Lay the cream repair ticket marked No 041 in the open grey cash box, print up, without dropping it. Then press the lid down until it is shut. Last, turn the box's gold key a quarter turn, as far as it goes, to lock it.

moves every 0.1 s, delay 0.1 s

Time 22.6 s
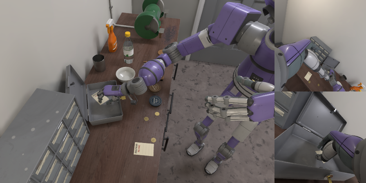C550 R456706404453588503412453506023t515528624i522566626m504566625r488566622e550668459 L555589325447544573580499560096t515512623i521394624m504394625r487393622e645626285

R500499500t500498500i499502500m500502500r500503500
R500491500t500492500i499507500m500508500r500508500
R501482500t500487500i500513500m500513500r500511500
R501469499500499501500t500483500i500516500m500517500r500513500
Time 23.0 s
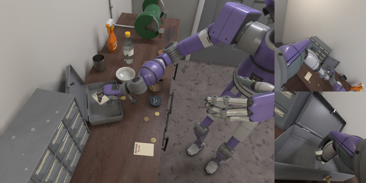C550 R456704404453588503412453506031t515524624i521570626m504570625r488571622e550667459 L555589325447544573580499560096t515512623i521394624m504394625r487393622e645626285

R501460498t500482500i500518500m500518500r500515500
R496452492500494501500r500514500
R491449485500489503500t500492500e485479505
R485447477500485505500e482477502
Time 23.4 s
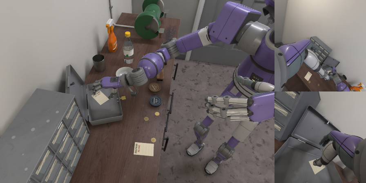C550 R455687402452588500412452501069t515505624i521589626m504589625r488588622e547663462 L555589325447544573580499560096t515512623i521394624m504394625r487393622e645626285

R482449473499482505500
R478450471499481505500
R474452472499481505500
R468465476499486504500r500501500
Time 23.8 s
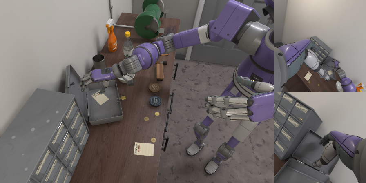C550 R447665390447584487419446480073t515503624i521590626m504590625r488591622e539654461 L555589325447544573580499560096t515512623i521394624m504394625r487393622e645626285

R463481482499491503500
R463496487
R464506490
R475518494
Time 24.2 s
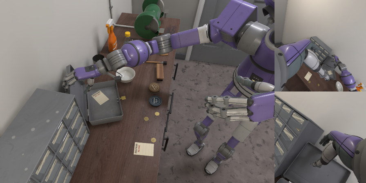C550 R432658383446582481423443471073t515503624i521590626m504590625r488591622e533647451 L555589325447544573580499560096t515512623i521394624m504394625r487393622e645626285

R487527497
R496530500
R499525500
R500515500
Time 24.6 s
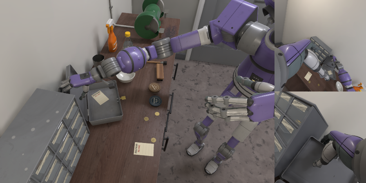C550 R427668382446582480423443471073t515503624i521590626m504590625r488591622e532648443 L555589325447544573580499560096t515512623i521394624m504394625r487393622e645626285

hold
hold
hold
R508497502t500505500i500501500m500495500r500496500
R517492504r500490500e505503520
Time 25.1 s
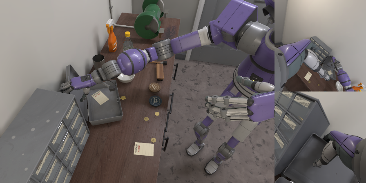C550 R427670382446582480423443472073t515503624i521592625m504590625r488591622e532650442 L555589325447544573580499560096t515512623i521394624m504394625r487393622e645626285

R524489506m500495500r500496500e507503526
R527488506t500504500m500495500r500496500e508503527
R529490506t500504500r500501500
R530493506t500504500m500499500
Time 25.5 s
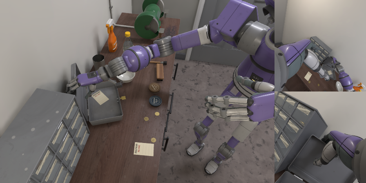C550 R436667384446582481423443472066t515508624i521593625m504585625r488585622e535651452 L555589325447544573580499560096t515512623i521394624m504394625r487393622e645626285

R530496506t500501500i500499500r500500499
R530499507t500504500i500496500m500499500r500499500
R530505507499500501500t501509499i500493500m500496499
R531510507499500503500t501511499i500493500m500495499r500498500
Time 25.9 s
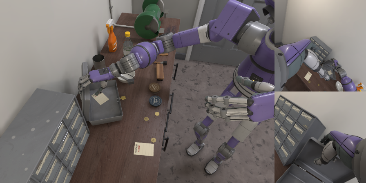C550 R449665387446582480423442472062t515511624i521592625m504584625r488585621e539653462 L555589325447544573580499560096t515512623i521394624m504394625r487393622e645626285

R532515507498500505500t500510499i500493500m500495500
R531518507498500506500t499494501i500495500m500501501r500498500
R528522506498500507500e524517516
R525524505497500508500t499491500
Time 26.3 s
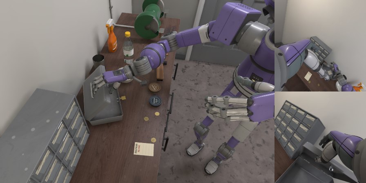C550 R461670390441578478427437473046t515519624i521583625m504579625r488583621e548658471 L555589325447544573580499560096t515512623i521394624m504394625r487393622e645626285

R521527504497499508500t500496500
R517528504498500507500
R513526503498500505500
R511525502499500503500t500502500
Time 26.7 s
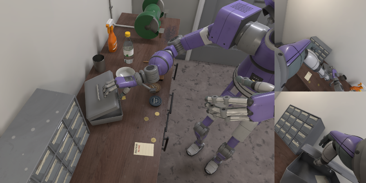C550 R470680392433570475435428476058t515509625i521582625m504581625r488582622e559668473 L555589325447544573580499560096t515512623i521394624m504394625r487393622e645626285

R509520502500500502500t500503500
R509516502t500504500
R509510502t500505499
R509506502500500498500t500505499e504499505
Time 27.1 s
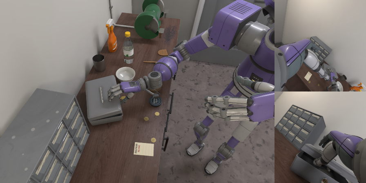C550 R474688392430567474437426476058t515508625i521582625m504581625r488582622e568675472 L555589325447544573580499560096t515512623i521394624m504394625r487393622e645626285

R508505502t500505499e501496506
R507508502501500497500t500503500e502498504
R504512501502500496500t500500501e501499501
R502511500502500496500e498498501
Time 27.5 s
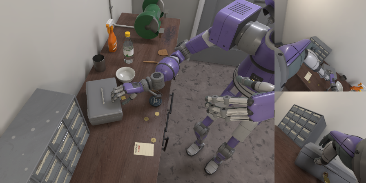C550 R478692393432569475436427476053t515513624i521582625m504581625r488582622e569674473 L555589325447544573580499560096t515512623i521394624m504394625r487393622e645626285

R500507500501500497500
Rt500499500
hold
hold
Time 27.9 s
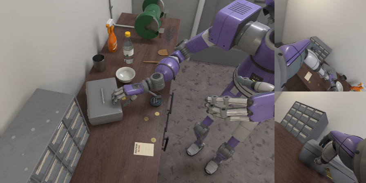C550 R478695393435572476432431475054t515513625i521582625m504581625r488582622e569674474 L555589325447544573580499560096t515512623i521394624m504394625r487393622e645626285

R500500500
R500502500
R500504500
R500505500
R500505500
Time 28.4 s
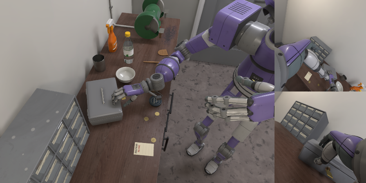C550 R478696393435572476432431475054t515512625i521582625m504581625r488582622e569674473 L555589325447544573580499560096t515512623i521394624m504394625r487393622e645626285

R500506500
R500507500i500499500
R500508500
R499500500500500500500m500497500
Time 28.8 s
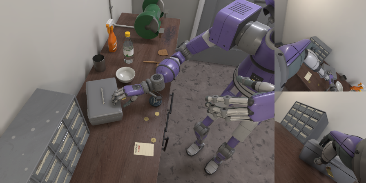C550 R478697393434571476433430475056t515512625i521583625m504584625r488582622e570675473 L555589325447544573580499560096t515512623i521394624m504394625r487393622e645626285

R499500500500500499500i500497500
Rm501496500
R500501500i501497500
hold
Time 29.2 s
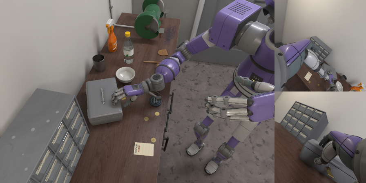C550 R478697393434571475433430476055t515512624i521582625m504582625r488582622e570675473 L555589325447544573580499560096t515512623i521394624m504394625r487393622e645626285

Rm500497500
R501500500i500498500
R505493500501500499500
R509486502502499499500
R513481504506496501500i499500500m500500499
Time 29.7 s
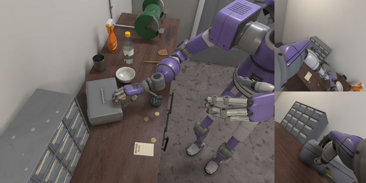C550 R479695393435572476433431475052t515512624i522580625m504580625r488582622e570675473 L555589325447544573580499560096t515512623i521394624m504394625r487393622e645626285

R515482506510494503500i499501500m500502500
R516486507513492503500i500502500
R516489507514491503500
R516491507515490503500
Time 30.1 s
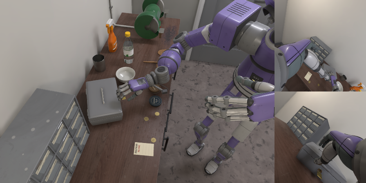C550 R486688396434573481438433459054t515512624i521581625m504581625r488582622e567666482 L555589325447544573580499560096t515512623i521394624m504394625r487393622e645626285

R515492506514490503500e488465520
R515492506514491503500e487464518
R514493506513492503500
R512495505511493502500
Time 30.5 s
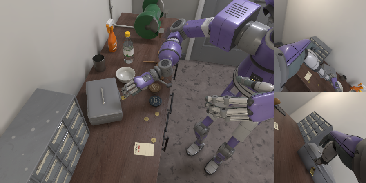C550 R492685399433573487448441438054t515512624i521581625m504581625r488582622e562652491 L555589325447544573580499560096t515512623i521394624m504394625r487393622e645626285

R508495504508495501500
hold
hold
hold
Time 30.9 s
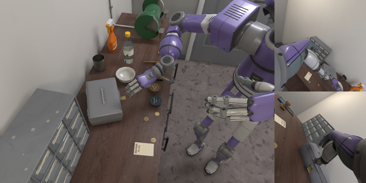C550 R495683401432573490453446430054t515512624i521581625m504581625r488582622e559643494 L555589325447544573580499560096t515512623i521394624m504394625r487393622e645626285

hold
Rt500499500i499502500m500499499
Rt500494501i498508501m500486494r500493498
Rt500488501i496515501m500473480r500476487
Rt500480499i495520498m501468462r502460464
Rt501485499i496513498m502476461r502467450
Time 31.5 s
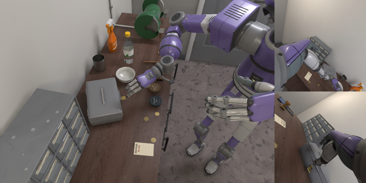C550 R495683401432573490453446430058t515504625i518593627m504561613r488566614e559643494 L555589325447544573580499560096t515512623i521394624m504394625r487393622e645626285

Rt500488498i498508498m502489470r502483459
Ri499504499r501497479
Rt500497499r500500493
Rt500501500i499500500m500500498
